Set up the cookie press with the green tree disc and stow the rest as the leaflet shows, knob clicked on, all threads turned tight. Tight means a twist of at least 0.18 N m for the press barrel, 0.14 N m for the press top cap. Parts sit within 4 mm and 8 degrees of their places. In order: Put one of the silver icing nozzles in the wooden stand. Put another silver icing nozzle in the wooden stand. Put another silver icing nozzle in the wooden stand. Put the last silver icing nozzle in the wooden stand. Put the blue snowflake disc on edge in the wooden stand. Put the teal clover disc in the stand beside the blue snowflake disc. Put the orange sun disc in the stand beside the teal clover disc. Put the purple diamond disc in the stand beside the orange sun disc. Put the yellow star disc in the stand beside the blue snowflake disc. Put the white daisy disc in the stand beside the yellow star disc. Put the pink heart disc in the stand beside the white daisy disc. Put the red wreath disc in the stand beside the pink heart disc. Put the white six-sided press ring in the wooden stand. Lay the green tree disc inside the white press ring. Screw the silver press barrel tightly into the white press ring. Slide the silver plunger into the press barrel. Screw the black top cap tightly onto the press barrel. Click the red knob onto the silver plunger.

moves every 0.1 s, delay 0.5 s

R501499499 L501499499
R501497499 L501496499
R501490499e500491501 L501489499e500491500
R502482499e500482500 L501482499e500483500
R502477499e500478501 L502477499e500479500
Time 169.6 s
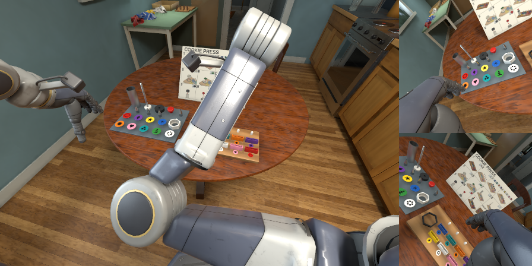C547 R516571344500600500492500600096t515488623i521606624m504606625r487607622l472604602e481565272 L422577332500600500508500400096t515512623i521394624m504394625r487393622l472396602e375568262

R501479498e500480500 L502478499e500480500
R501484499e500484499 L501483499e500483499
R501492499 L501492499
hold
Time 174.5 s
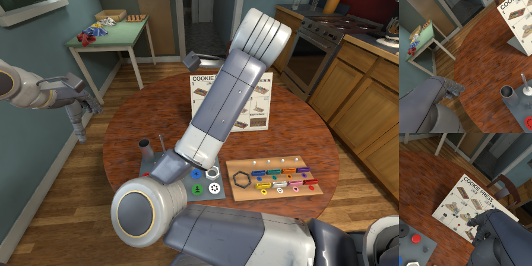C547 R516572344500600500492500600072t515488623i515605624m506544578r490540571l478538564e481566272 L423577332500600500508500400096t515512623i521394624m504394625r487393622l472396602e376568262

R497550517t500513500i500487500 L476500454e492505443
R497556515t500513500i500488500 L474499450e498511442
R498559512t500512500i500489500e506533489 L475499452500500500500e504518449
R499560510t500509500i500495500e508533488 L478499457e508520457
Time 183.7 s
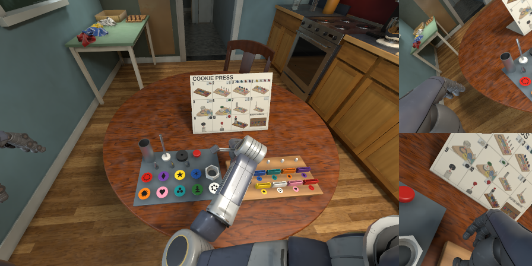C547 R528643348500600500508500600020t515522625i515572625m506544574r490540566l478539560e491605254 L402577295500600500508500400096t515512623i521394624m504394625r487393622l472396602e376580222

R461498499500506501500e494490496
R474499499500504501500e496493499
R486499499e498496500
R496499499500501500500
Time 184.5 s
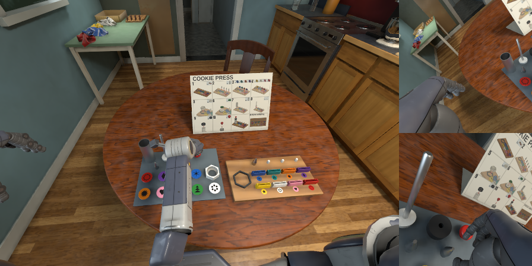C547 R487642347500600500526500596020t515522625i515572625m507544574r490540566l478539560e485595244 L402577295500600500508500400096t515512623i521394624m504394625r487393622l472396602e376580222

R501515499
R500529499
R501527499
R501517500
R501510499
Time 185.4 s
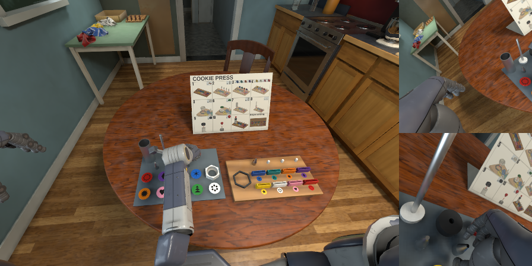C547 R486652347500600500527500596020t515522625i515572625m507544574r490540566l478539560e488600244 L402577295500600500508500400096t515512623i521394624m504394625r487393622l472396602e376580222

hold
Rt500509500i500491500
Rt500513500i501488500
Rt500512500i501487500
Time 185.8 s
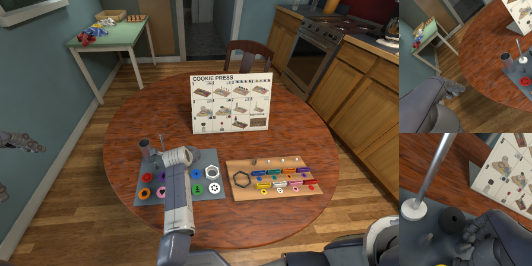C547 R486654347500600500527500596020t515522625i515572625m507544574r490540566l478539560e488601244 L402577295500600500508500400096t515512623i521394624m504394625r487393622l472396602e376580222

Rt500505499i500495499m500500499r500500499
Rt501507497i501492497m500500497r500500497l501501498
Rt501509497
R501494499t501510497i501491497m500500497r500500497l501500497e497495500
R501483499m500500497r500500497l501500498e494490499
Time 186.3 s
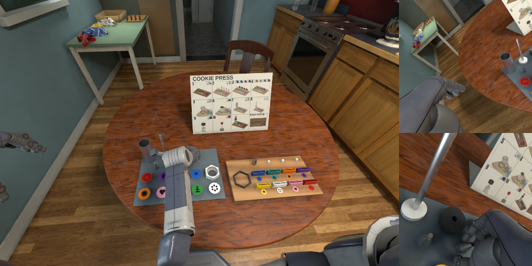C547 R486654347500600500527500596007t515531625i516563626m507544574r490540566l478539560e488601244 L402577295500600500508500400096t515512623i521394624m504394625r487393622l472396602e376580222

R510473499m500500497r500500497l500500498e493489500
R527466500m500500497r500500497l500500498e493489502
R544469501e495491506
R557477501m500500497r500501497l500501498e498496511
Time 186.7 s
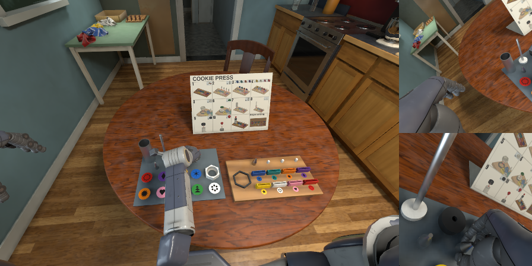C547 R486654347500600500527500596005t515532624i516561625m507544572r490540564l479540558e488600244 L402577295500600500508500400096t515512623i521394624m504394625r487393622l472396602e376580222

R563486501e501501517
R565491501m500500497r500501498l500501498e503504523
R566494501e506507528
R566496501m500501497r500501498l500501498e509509534
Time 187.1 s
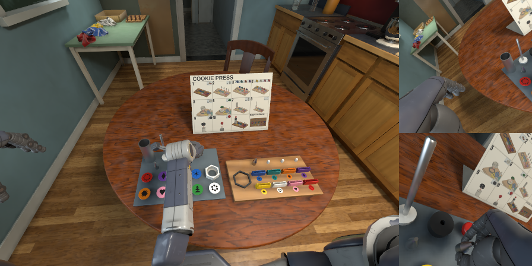C547 R494642348500600500527500596005t515532624i515561625m507544568r490540560l479539555e485596245 L402577295500600500508500400096t515512623i521394624m504394625r487393622l472396602e376580222

R565498501e513509538
R566501501e518510541
R566504501r499502499e523510543
R565506501e528511543
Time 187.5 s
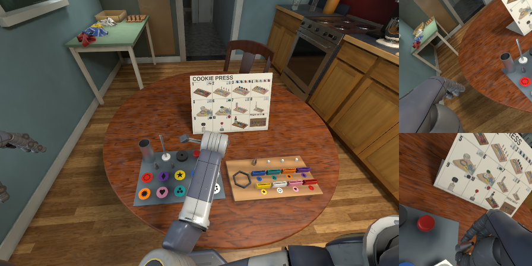C547 R521636348500600500527500596005t515532624i515561625m507544565r490541558l478541553e486598254 L402577295500600500508500400096t515512623i521394624m504394625r487393622l472396602e376580222

R561510501e531511539
R555515500e531510532
R540517499
R521517499
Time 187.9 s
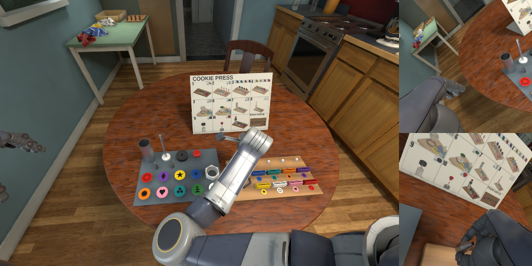C547 R550636349500600500527500596006t515532624i515561625m507545563r490542556l478542551e494602272 L402577295500600500508500400096t515512623i521394624m504394625r487393622l472396602e376580221

R508513499
R502506500
hold
hold
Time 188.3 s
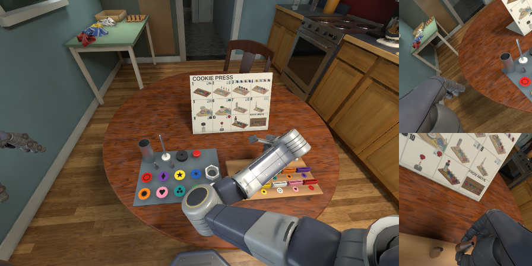C547 R574641349500600500527500596006t515532624i515561625m507545563r490543555l478542551e507606286 L402577295500600500508500400096t515512623i521394624m504394625r487393622l472396602e375580221

hold
R501504498501500500500
R501508498
R501510499
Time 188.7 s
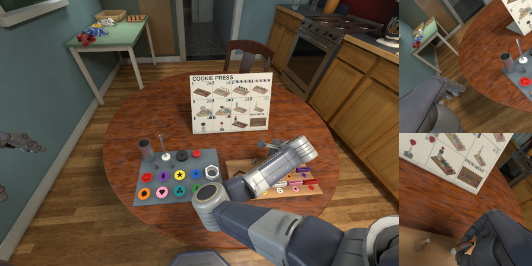C547 R578646349500600500527500596006t515532624i515561625m507545563r490543555l478542551e509608286 L401577295500600500508500400096t515512623i521394624m504394625r487393622l472396602e376580221

R500510500
R500508499
R501506499
hold
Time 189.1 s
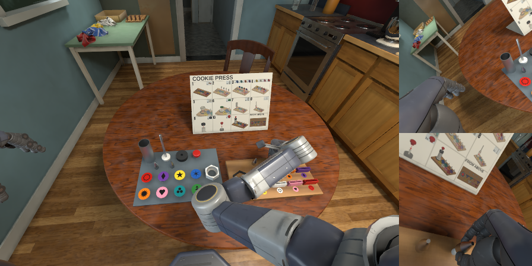C547 R578647349500600501527499596006t515532624i515561625m507545563r490543555l478542551e509609285 L402577295500600500508500400096t515512623i521394624m504394625r487393622l472396602e376580221

hold
hold
Rt501505499i501496499
Rt500501500i500499500
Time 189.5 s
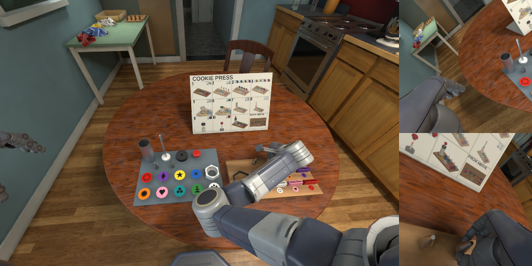C547 R577651349500600501527499596006t515532624i515561625m507545563r490543555l478542551e509610283 L402577295500600500508500400096t515512623i521394624m504394625r487393622l472396602e376580221

Rt500498500i500501500
Rt500497500i500503500
Rt500496500i500504500
Rt500492500i499508500m500500502r500499502l500499501
Rm500499506r501496504l501497503
Ri500504500r500499505l501498505
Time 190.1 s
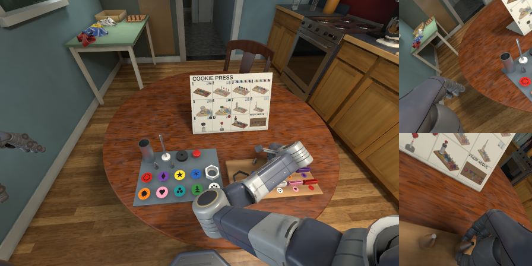C547 R578651349500600501527499596007t515532625i515562626m507545563r490543555l478542551e509610283 L402577295500600500508500400096t515512623i521394624m504394625r487393622l472396602e376580221

Rm499500506r500499503l501499503
Rm499500506r500501505l500500502
R501494499m500500502l500500502
R501484499m500500502e498492507
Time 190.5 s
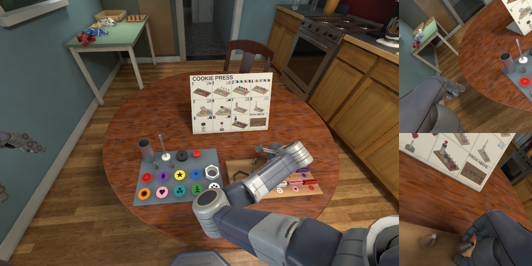C547 R578651349500600501527499596017t514525625i515569625m507545564r490542557l478541552e509610283 L402577295500600500508500400096t515512623i521394624m504394625r487393622l472396602e376580221

R489478499500499500500m500500502r500500502l501500502e490489503
R469478498500497500500e480490489
R451481498500495500500r500499501l500500502e473491475
R442486497500494500500t501500500r500499501l500500502e471491466
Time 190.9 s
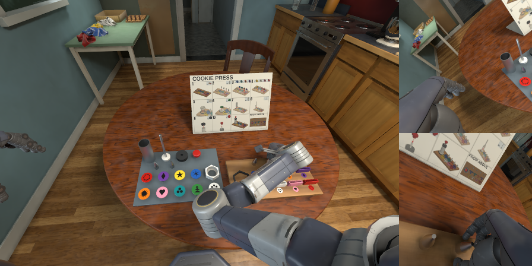C547 R577651349500600501527499596020t514522624i515571626m506544572r490541563l478539556e509610283 L402577295500600500508500400096t515512623i521394624m504394625r487393622l472396602e376580221

R439492497500494500500e473491462
R439495497500495501500e476491462
R439496497499495501500e480490463
R438497497499494500500e484489465
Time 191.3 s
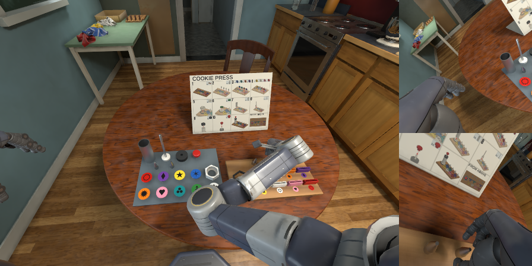C547 R568642349500600501524499597020t514522624i515571626m506544574r490541565l479539558e501606279 L401577295500600500508500400096t515512623i521394624m504394625r487393622l472396602e375580221

R438497497500494500500e487489467
R438498497500494500500e490490471
R438499498500494500500e492490475
R438500498500494501500e494491479
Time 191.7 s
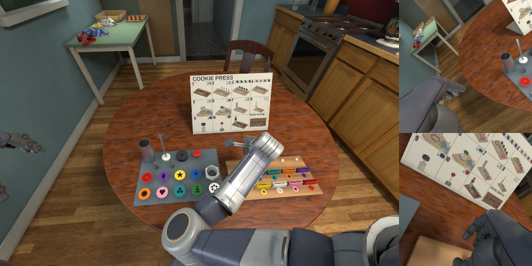C547 R541639348500600501516499599020t515522624i515571626m506544574r490540566l479539560e490602262 L402577295500600500508500400096t515512623i521394624m504394625r487393622l472396602e376580222

R438501497500494501500e495491483
R438502497500494500500e496492488
R441503497500494500500e497493492
R447504497500495500500e498495497
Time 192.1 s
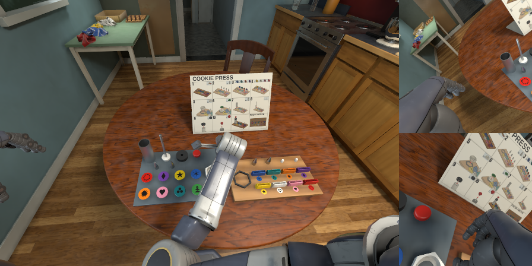C547 R514638347501600500507500600020t515522624i515571626m506544574r490540566l479539560e486597249 L402577295500600500508500400096t515512623i521394624m504394625r487393622l472396602e376580222

R458505498500496501500e499498499
R473507498500497501500e500500501
R486506499
hold
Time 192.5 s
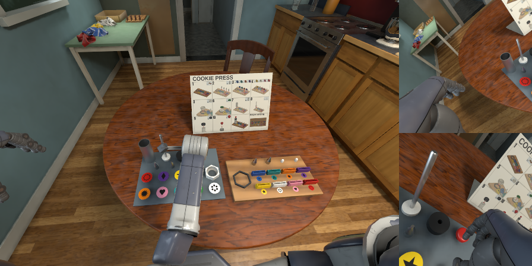C547 R486639347500600500498500600020t515522624i515571626m506544574r490540566l479539560e484594243 L402577295500600500508500400096t515512623i521394624m504394625r487393622l472396602e376580222

hold
hold
hold
R501514499
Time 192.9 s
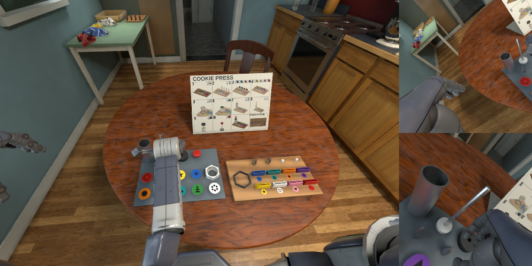C547 R470642346500600500492500600020t515522624i515571626m506544574r490540566l479539560e484593243 L402577295500600500508500400096t515512623i521394624m504394625r487393622l472396602e376580222

R501528499
R502527499
R502517499
R501509499
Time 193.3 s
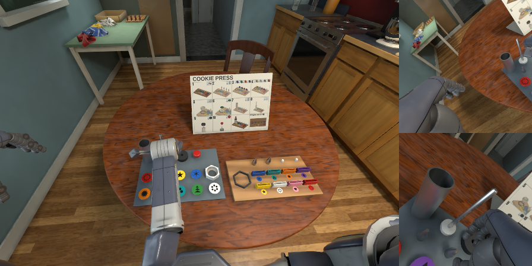C547 R469642346500600500492500600020t515522624i515571626m506544574r490540566l479539560e484594243 L402577295500600500508500400096t515512623i521394624m504394625r487393622l472396602e376580222

R501505499
R501502499
hold
hold
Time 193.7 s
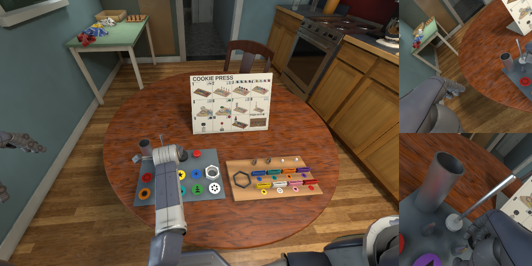C547 R469652346500600500492500600020t515522624i515571626m506544574r490540566l479539560e487599243 L402577295500600500508500400096t515512623i521394624m504394625r487393622l472396602e376580222

Rt500505500i500495500
Rt500512500i501488500
Rt500512500i501488500
Rt500503499i500496499
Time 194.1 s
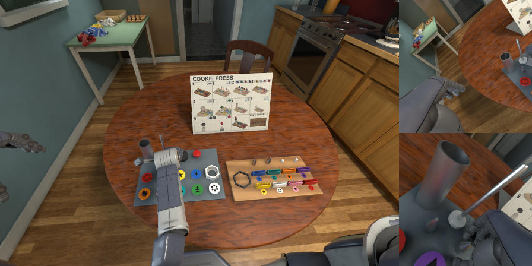C547 R469654346500600500492500600020t515522624i515571626m506544574r490540566l479539560e487599243 L402577295500600500508500400096t515512623i521394624m504394625r487393622l472396602e376580222

Rt500506498i500493498m500500498r500500498l500500498
Rt501509497i501491497m500500497r500500497l501500497
R501498499i501492498m500500497r500500497
R501489499m500500497r500500497l501501497e495493500
R503478500m500500497r500500497e493489499
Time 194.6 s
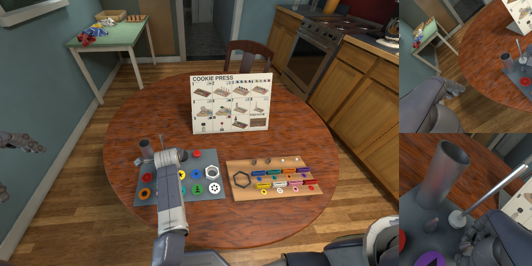C547 R469654346500600500492500600006t515531625i516562626m506544574r490540566l479539560e487599243 L402577295500600500508500400096t515512623i521394624m504394625r487393622l472396602e376580222

R517472500m500500497r500500497l500500498e494489499
R533469500m500500497r500500497l500500498e495491500
R547475501e498496503
R556483502m500500497r500501497l500501498e500501508
